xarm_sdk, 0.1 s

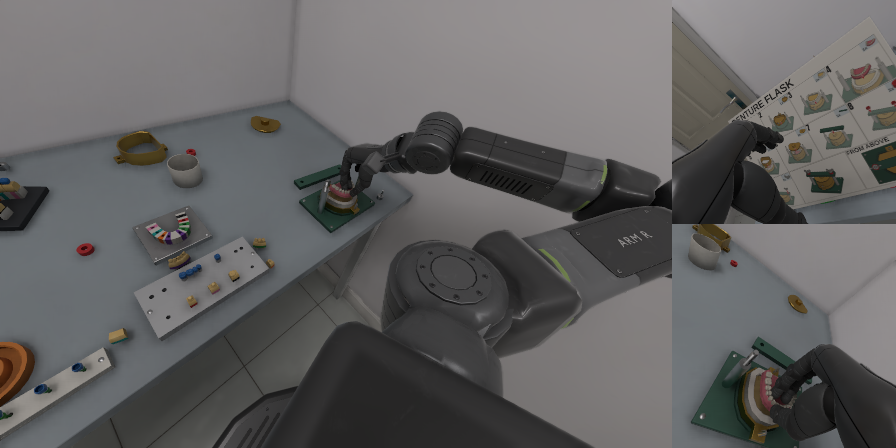R 278 -497 833, 7 -2 -100, 92 -38 7, 5, tips 15 33 124, 23 53 126, 7 55 125, -10 43 56, -22 42 51. L 396 362 970, 34 0 -94, -94 0 -34, 96, tips 15 12 123, 21 -106 124, 4 -106 125, -13 -107 122, -28 -104 102. Base. Head -60 43. Camera 151 -72 1203, 19 -63 -75, -84 -50 21
right.set_servo_cartesian([277.6, -497.1, 833.3, 175.9, -0.2, 67.4])
right.set_gripper_position(48)
right.move_thumb(14.5, 33.3, 124.0)
right.move_index(23.4, 52.9, 125.5)
right.move_middle(6.6, 54.6, 125.0)
right.move_ring(-10.3, 43.0, 56.2)
right.move_little(-21.9, 41.5, 50.7)
left.set_servo_cartesian([396.4, 362.2, 970.1, -159.8, 0.0, -89.8])
left.set_gripper_position(850)
left.move_thumb(15.0, 12.0, 123.1)
left.move_index(21.1, -105.6, 124.2)
left.move_middle(4.0, -106.2, 125.3)
left.move_ring(-12.6, -106.9, 121.5)
left.move_little(-28.1, -104.4, 102.2)
base.move(0.0, 0.0, 0.0)
head.move(-59.8, 42.9)

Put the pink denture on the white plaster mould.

right.set_servo_cartesian([278.5, -498.4, 832.9, 175.9, -0.2, 67.4])
right.set_gripper_position(0)
right.move_thumb(18.8, 54.1, 116.2)
right.move_index(21.4, 42.3, 121.4)
right.move_middle(5.4, 44.9, 120.2)
right.move_ring(-10.6, 42.5, 56.0)
right.move_little(-21.5, 41.6, 50.6)
left.set_servo_cartesian([396.5, 362.0, 970.1, -159.9, 0.0, -89.8])
base.move(0.0, 0.2, 0.0)
